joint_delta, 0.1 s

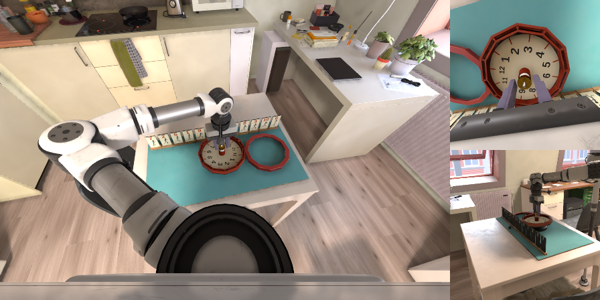R joints -61 96 97 119 88 81 109, 662 15 866, -1 0 -100, -24 97 0, 35. Torso joints 634. Base. Head 0 54. Camera 243 0 1415, 59 0 -81, 0 -100 0

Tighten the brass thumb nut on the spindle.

R498496498501503501201500
